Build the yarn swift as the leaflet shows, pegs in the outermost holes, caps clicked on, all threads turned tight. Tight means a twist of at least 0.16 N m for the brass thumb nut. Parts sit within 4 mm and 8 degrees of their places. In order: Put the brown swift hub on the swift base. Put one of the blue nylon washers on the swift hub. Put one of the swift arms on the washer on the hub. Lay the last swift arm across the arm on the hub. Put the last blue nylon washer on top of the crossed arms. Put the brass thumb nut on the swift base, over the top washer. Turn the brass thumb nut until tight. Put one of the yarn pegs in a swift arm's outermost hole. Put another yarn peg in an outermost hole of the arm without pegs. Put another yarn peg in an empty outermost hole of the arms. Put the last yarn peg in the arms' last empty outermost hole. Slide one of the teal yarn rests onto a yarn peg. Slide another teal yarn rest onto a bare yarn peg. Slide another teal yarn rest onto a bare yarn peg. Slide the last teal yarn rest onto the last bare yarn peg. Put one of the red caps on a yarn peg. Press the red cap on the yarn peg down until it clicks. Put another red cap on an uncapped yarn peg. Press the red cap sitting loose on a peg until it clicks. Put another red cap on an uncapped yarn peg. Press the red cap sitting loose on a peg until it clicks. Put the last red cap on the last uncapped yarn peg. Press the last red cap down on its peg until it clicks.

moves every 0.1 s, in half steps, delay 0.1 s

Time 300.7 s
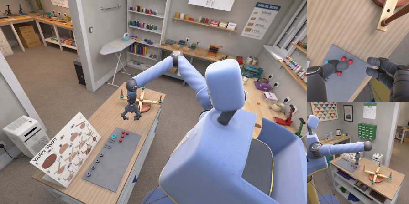C540 R476737458501600500599499513043t500467658i515532660m485532660e553612514

R418532442501508503500
R420534443501508503500
R423534446501510503500
R433538453499508502500
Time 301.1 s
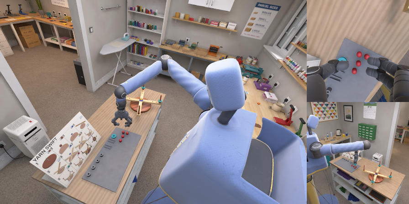C540 R458745445501600500600499506043t500467658i515532660m485532660e534619504

R442540458499506502500
R457542469501504503500
R469540476e464528476
R484534487
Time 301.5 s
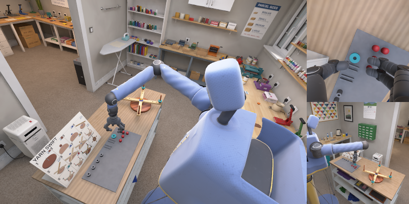C540 R447755437501600500600499502043t500467658i515532660m485532660e523626496

R494526493
R499514497
R501508498
hold
